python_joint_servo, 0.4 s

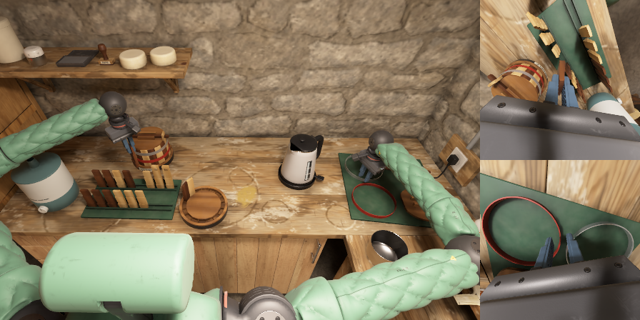R joints 120 82 -124 88 -86 86 -104, 680 -775 982, 0 0 -100, 95 31 0, 26. L joints 103 50 -87 108 102 -99 101, 725 220 1158, 0 0 -100, -65 76 -1, 8. Torso joints 643. Base. Camera -91 -176 1873, 71 -4 -70, -5 -100 0
right.servo_j([2.092, 1.432, -2.157, 1.533, -1.505, 1.497, -1.810])
right.gripper.move(0.026)
left.servo_j([1.794, 0.867, -1.512, 1.893, 1.777, -1.729, 1.758])
left.gripper.move(0.008)
torso.move(0.643)
base.move(0.000, 0.000, 0.000)

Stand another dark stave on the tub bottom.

right.servo_j([2.094, 1.432, -2.156, 1.534, -1.506, 1.499, -1.810])
left.servo_j([1.790, 0.698, -1.467, 1.871, 1.803, -1.744, 1.177])
left.gripper.move(0.000)
torso.move(0.642)
